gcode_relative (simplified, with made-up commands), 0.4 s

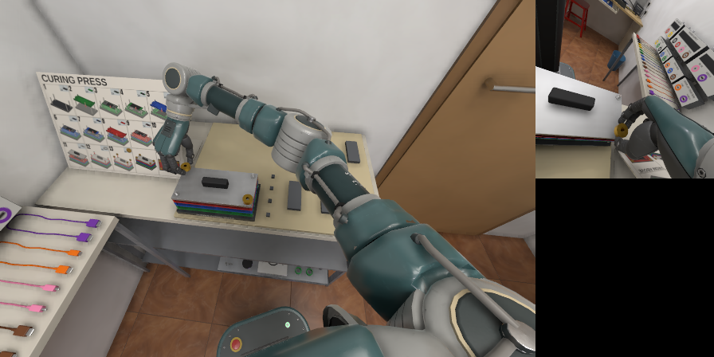R 565 90 110, 1 -1 -100, -68 73 -2, 23, tips 15 28 124, 24 66 126, 7 65 126, -10 40 66, -21 39 60. Base. Head -17 53. Camera 125 -23 569, 57 -17 -80, -29 -96 0

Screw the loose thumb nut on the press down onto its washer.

G91 G1 X-0.1 Y1.0 Z0.8 A-0.4 B0.7 C19.0 S4.9
M100 (thumb) 1.2 15.1 -3.5
M100 (index) -1.2 -6.2 -0.8
M100 (middle) -0.2 -7.4 -1.9
M100 (ring) 0.0 0.0 -4.9
M100 (little) 0.7 0.0 -3.2
